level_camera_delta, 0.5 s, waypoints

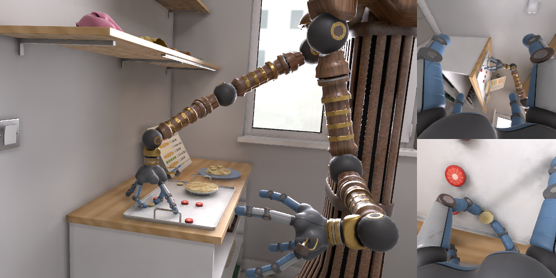R -216 507 1354, 0 100 0, -62 0 -78, 38, tips 0 -29 163, 146 0 158, 0 29 163, -146 0 158. L 152 369 842, -83 25 49, -51 -67 -53, 195, tips 0 110 179, 110 0 179, 0 -110 179, -110 0 179. Base. Camera 512, 1 16 99, 100 -5 0

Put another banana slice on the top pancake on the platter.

R500501500500500500489t500505499i494500505m500494498r505500504 L500500500500500500500m500500500 B500500500
